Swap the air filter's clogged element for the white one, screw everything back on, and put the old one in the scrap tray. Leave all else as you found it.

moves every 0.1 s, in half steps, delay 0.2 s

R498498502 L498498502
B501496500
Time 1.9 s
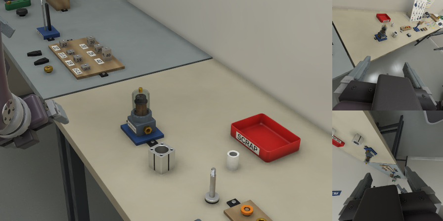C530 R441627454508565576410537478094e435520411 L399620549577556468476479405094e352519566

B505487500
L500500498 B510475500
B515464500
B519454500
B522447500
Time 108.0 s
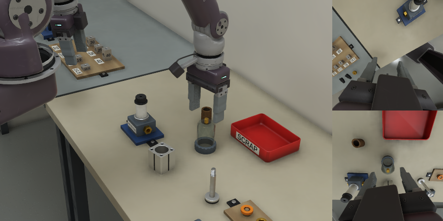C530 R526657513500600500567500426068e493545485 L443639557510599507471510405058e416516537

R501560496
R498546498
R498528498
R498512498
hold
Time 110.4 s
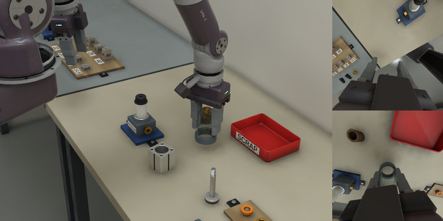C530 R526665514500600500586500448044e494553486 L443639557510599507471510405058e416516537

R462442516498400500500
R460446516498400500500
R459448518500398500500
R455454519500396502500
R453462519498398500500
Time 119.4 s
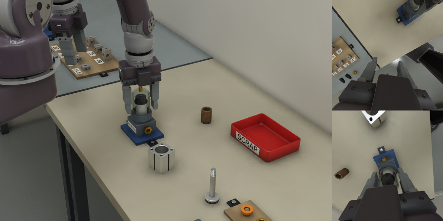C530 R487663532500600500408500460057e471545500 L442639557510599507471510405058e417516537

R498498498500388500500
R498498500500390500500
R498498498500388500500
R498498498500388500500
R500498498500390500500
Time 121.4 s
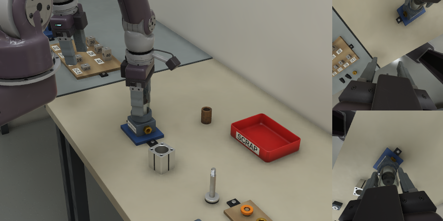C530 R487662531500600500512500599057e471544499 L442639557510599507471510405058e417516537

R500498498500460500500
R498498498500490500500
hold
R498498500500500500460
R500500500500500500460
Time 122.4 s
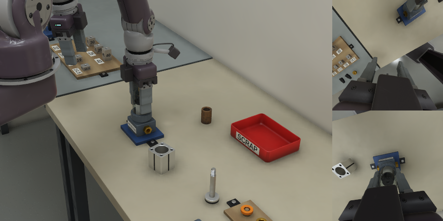C530 R486662532500600500454500589044e471544499 L442639557510599507471510405058e417516537

R501500496500610500500
R501500496500612500500
R501500496500614500500e499506494 Le502502500
R501500496500612500500
R501500496500614500500
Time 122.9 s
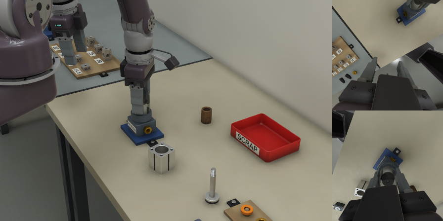C530 R486662532500600500536500593044e471544500 L442639557510599507471510405058e417516537

R501500496500614500500
R501500496500612500500
R501500496500612500500
R501500496500614500500
R501500496500614500500
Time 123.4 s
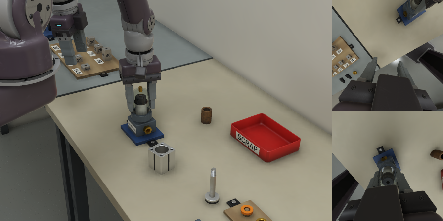C530 R486662532500600500599500515044e470545499 L442639557510599507471510405058e417516537

R501500496500612500500
R501500496500614500500
R501500496500614500500
R501500496500612500500
R501500496500614500500
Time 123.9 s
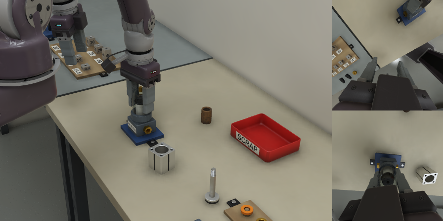C530 R486662532500600500563500422044e470545499 L442639557510599507471510405058e417516537

R501500496500612500500
R501500496500612500500
R501500496500614500500
R501500496500612500500
R501500496500612500500
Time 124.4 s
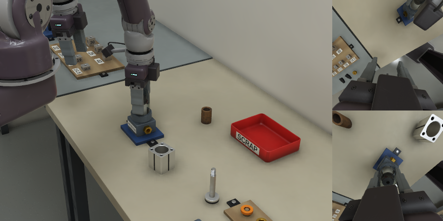C530 R486662532500600500464500407044e471545499 L442639557510599507471510405058e417516537

R501500496500612500500
R501500496500614500500
R501500496500614500500
R501500496500588500500
R501498496500542500500
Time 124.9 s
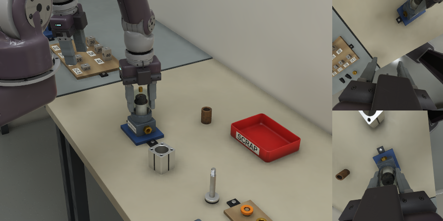C530 R486662532500600500401500484044e471544500 L442639557510599507471510405058e417516537

R501498496500512500500
hold
hold
R501498496500500500514
hold
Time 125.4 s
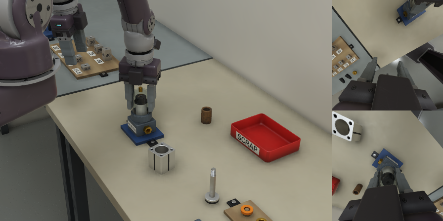C530 R486662532500600500403500523044e471544500 L442639557510599507471510405058e417516537

hold
hold
R498498500500476500500
R498498500500432500500
R498500498500400498500
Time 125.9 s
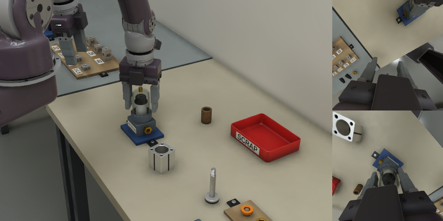C530 R487662531500600500402500521058e471544500 L443639557510599507471510405058e417516537

R498500498500390498500
R498498498500390500500
R498498498500390500500
R500498498500390500500
R500498500500388500500
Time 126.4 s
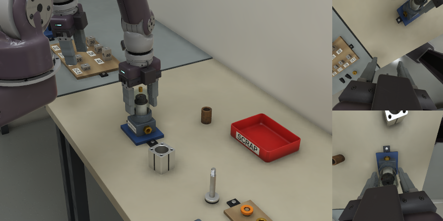C530 R487662531501600500425500434058e471544500 L442639557510599507471510405058e417516537

R498498498500388500500
R498498498500390500500
R498498498500390500500
R498498498498388500500
R498498500498390500500
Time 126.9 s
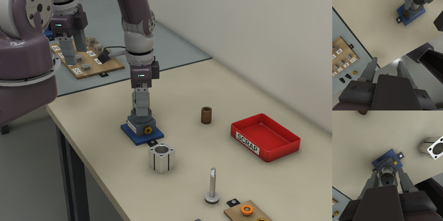C530 R487662532500600500520500402058e471544500 L442639557510599507471510405058e417516537

R500498500500390500500
R500498498500390500500
R498498498500388500500
R498500498500388500500
R498500498500390500500
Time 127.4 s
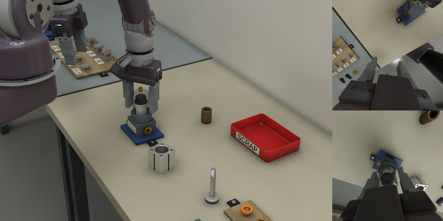C530 R487662532500600499595500468058e471544500 L442639557510599507471510405058e417516537

R498498498500388500500
R498498498500388500500
R498498498500388498500
R498498498500388498500
R498498498500388500500
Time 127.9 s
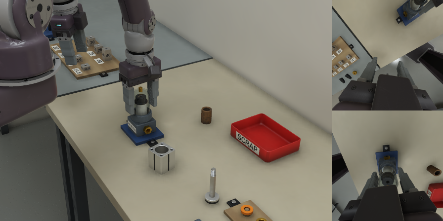C530 R487662532500600499576500565058e471544500 L442639557510599507471510405058e417516537

R500498500500390500500
R500498500500390500500
R498498498500388500500
R498498498500414500500
R500498500500460500500
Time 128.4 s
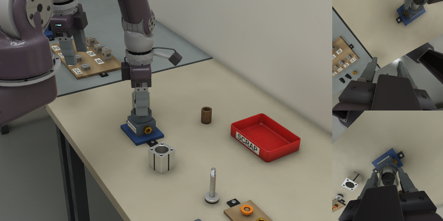C530 R487662532500600500481500598058e471544501 L443639557510599507471510405058e417516537

hold
R498498498
R498498498502500500460
R498498498502500500460
R498498498500500500460
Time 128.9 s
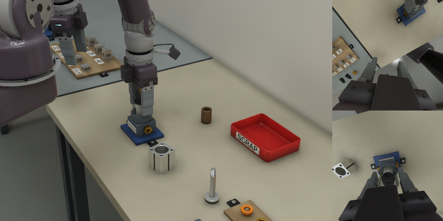C530 R487662532500600499454501589058e471544501 L442639557510599507471510405058e417516537

R499498496500500500490
R499498496500526500490
R499498496500570500490
R499498496500600500500
R499498496500610500500
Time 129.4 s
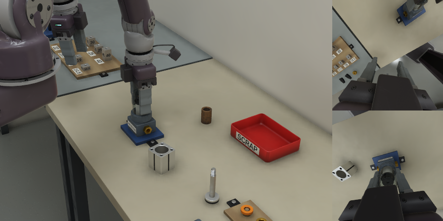C530 R486662532500600500467500594044e471544501 L442639557510599507471510405058e417516537

R499498496500614500500
R499498496500614500500
R499498496500612500500
R499498496500612500500
R499498496500612500500
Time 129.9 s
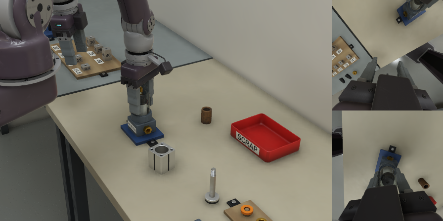C530 R486662532501600500563500577044e471544501 L442639557510599507471510405058e417516537

R501498496500612500500
R500498498502612500500
R500498498502612500500
R500498498502614500500
R500498498502612500500
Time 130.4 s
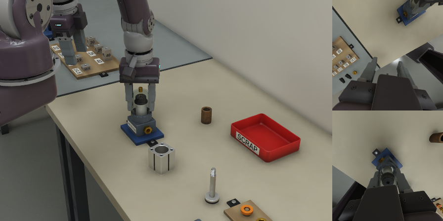C530 R486662532501600499599499484044e471544501 L442639557510599507471510405058e417516537

R500498498502612500500
R501498496502612500500
R501498496502612500500
R501498496502612500500
R501498496502612498500
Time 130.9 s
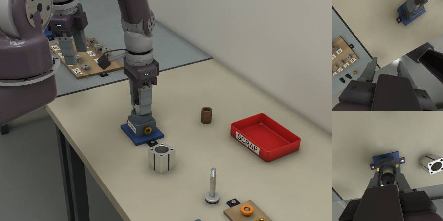C530 R486662532500600499535499406044e471544501 L442639558510599507471510405058e417516537

R501498496502612498500
R501498496502612498500
R501498496500612498500
R501498496500614498500
R501498496500612498500
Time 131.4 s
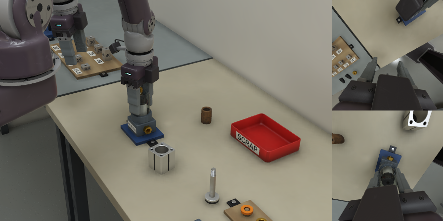C530 R486662532500600499437499422044e471544501 L442639558510599507471510405058e417516537

R501498496500612498500
R501498496500612498500
R501498496500586498500
R501498496500542498500
hold
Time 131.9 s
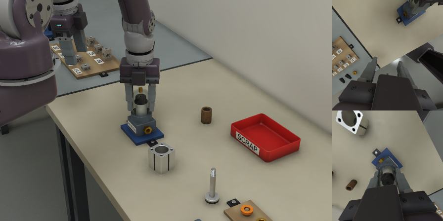C530 R486662532500600500401500513044e471544501 L442639557510599507471510405058e417516537

hold
R501498496500500498514
hold
hold
R498498498500500500500
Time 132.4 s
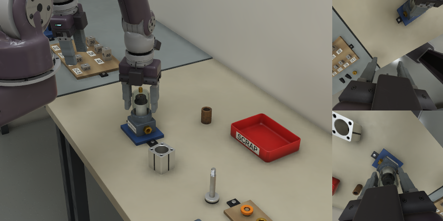C530 R487662532500600500403500523058e471544501 L442639557510599507471510405058e417516537

R498498500500494500500
R500498500500456500500
R498498498500416500500
R498500498500400500500
R498498498500396500500
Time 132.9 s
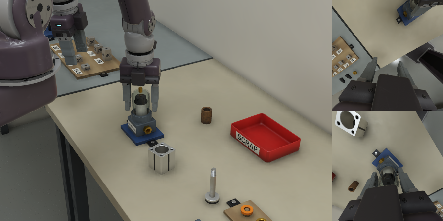C530 R487662532500600500400500501058e471544501 L442639557510599507471510405058e417516537

R500498498500396500500
R500498500500396500500
R498498500500396500500
R498498498500396500500
R498498498500396500500
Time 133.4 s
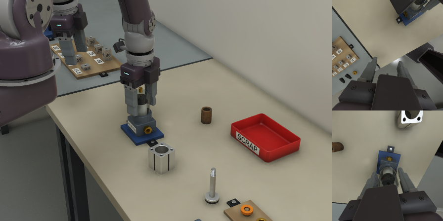C530 R487662532500600500443500418058e471544501 L442639557510599507471510405058e417516537

R498498498500396500500
R498498498500398500500
R500498498500396500500
R500498500500396500500
R498500500500396500500
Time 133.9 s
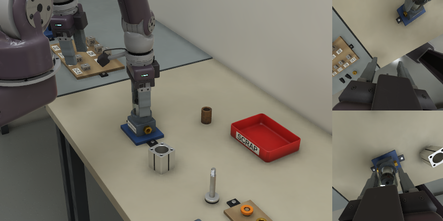C530 R486662531500600500536499407058e471544501 L442639557510599507471510405058e417516537

R498500498500396500500
R498498498500396500500
R498498498500396500500
R498498498500404500500
R498498498500440500500
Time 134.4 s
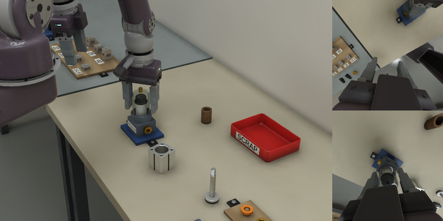C530 R487662532500600500598500479058e471544501 L442639557510599507471510405058e417516537

R500498498500478500500
hold
R498498498500500498460
R498498498500502498460
R498498500500502500460
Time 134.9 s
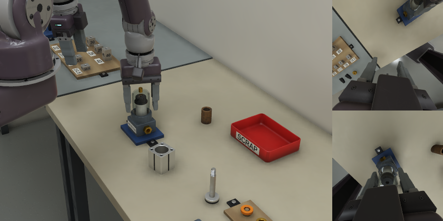C530 R487662532500600500599500516058e472544501 L442639557510599507471510405058e417516537

R500498498500500500490
R500498498500506500490
R500498498500546500490
R500498498502588500500
R500498498502606500500
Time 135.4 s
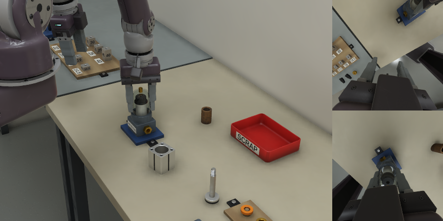C530 R486662531501600500600500510044e471544501 L442639557510599507471510405058e417516537

R500498498502610500500
R500498498502610500500
R502498498502610500500
R502498498502612500500
R502498498502612500500
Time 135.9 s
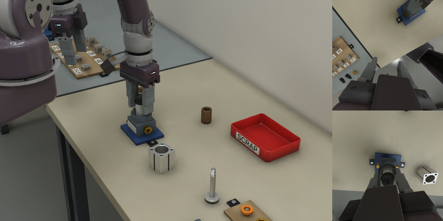C530 R486662532500600499563499422044e471544502 L442639557510599507471510405058e417516537

R502498498502612500500
R503498496502612500500
R503498496502612498500
R503498496500604498500
R503498496500568500500
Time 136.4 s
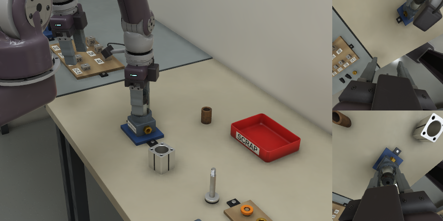C530 R486662532500600499466499406044e471544502 L442639558510599507471510405058e417516537

R501498496500530500500
hold
hold
R501498496500504500525
hold
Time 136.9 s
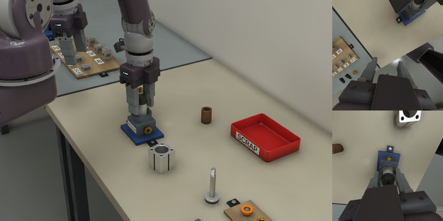C530 R486662532500600500433500426044e472544502 L442639557510599507471510405058e417516537

R498498498
hold
hold
hold
R500498498500498500500
R500490498500490500500
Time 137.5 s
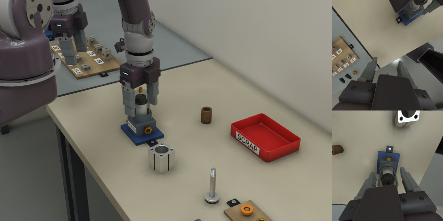C530 R487662532500600499432500427069e472544502 L443639557510599507471510405058e417516537

R498480498502476500500
R498464498502454500500
R498446500500434500500
R498432500498414498500
R504424501500402498500
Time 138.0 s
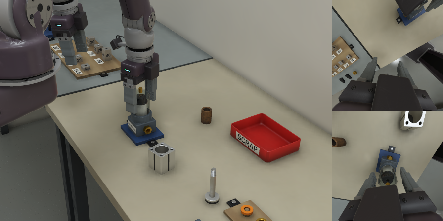C530 R487658532500600500447500415069e471540501 L443639557510599507471510405058e417516537

R522442505503404496500
R545466509505410495496
R570494517506416491500
R587514522509422486500
R597530524513430478500
